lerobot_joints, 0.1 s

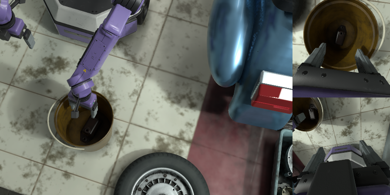R joints 125 18 69 80 89 107 -159, 521 -49 530, 0 0 -100, 0 -100 0, 94. L joints 117 11 22 77 -27 -45 -145, 622 194 275, 18 -2 -98, -9 -100 0, 78. Torso joints 163. Camera 966 535 1693, -31 -8 -95, -31 95 2
{"right_j1.pos": 124.6, "right_j2.pos": 18.1, "right_j3.pos": 69.4, "right_j4.pos": 79.7, "right_j5.pos": 89.4, "right_j6.pos": 107.4, "right_j7.pos": -159.1, "right_grip.pos": 100, "left_j1.pos": 117.4, "left_j2.pos": 11.4, "left_j3.pos": 21.7, "left_j4.pos": 76.8, "left_j5.pos": -27.2, "left_j6.pos": -44.7, "left_j7.pos": -145.4, "left_grip.pos": 83, "t1.pos": 162.6}

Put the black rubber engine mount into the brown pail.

{"right_j1.pos": 124.6, "right_j2.pos": 18.1, "right_j3.pos": 69.4, "right_j4.pos": 79.7, "right_j5.pos": 89.4, "right_j6.pos": 107.4, "right_j7.pos": -159.0, "right_grip.pos": 100, "left_j1.pos": 120.4, "left_j2.pos": 12.1, "left_j3.pos": 22.4, "left_j4.pos": 77.6, "left_j5.pos": -25.5, "left_j6.pos": -48.2, "left_j7.pos": -145.1, "left_grip.pos": 83, "t1.pos": 162.5}
